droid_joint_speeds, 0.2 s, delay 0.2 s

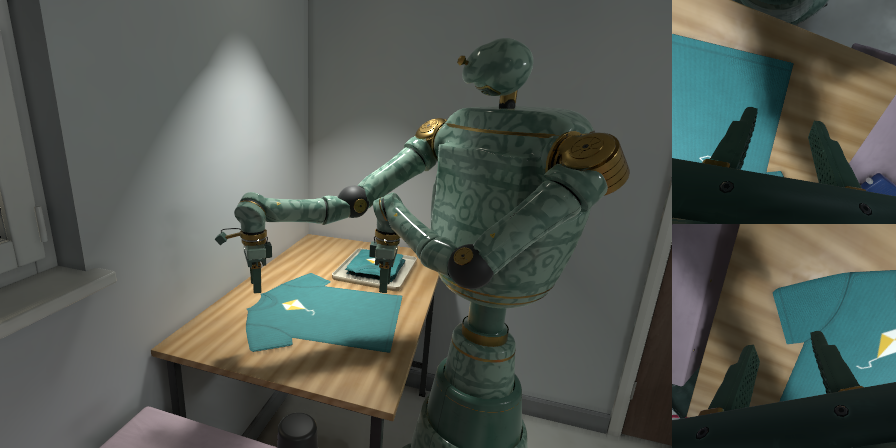R joints 55 3 0 44 141 119 -34, 588 -273 202, 0 0 -100, -16 -99 0, 51. L joints 48 -8 -81 92 93 -131 98, 272 -118 207, 1 0 -100, 65 76 0, 51. Torso joints 472. Base. Camera 871 763 704, -43 -85 -30, -89 45 2

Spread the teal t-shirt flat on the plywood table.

[-0.06, 0.01, -0.02, 0.20, -0.05, 0.14, -0.06, 0.54, 0.27, 0.01, -0.22, 0.04, 0.08, 0.28, 0.04, 0.54, -0.093, 0.000, 0.000, 0.00]
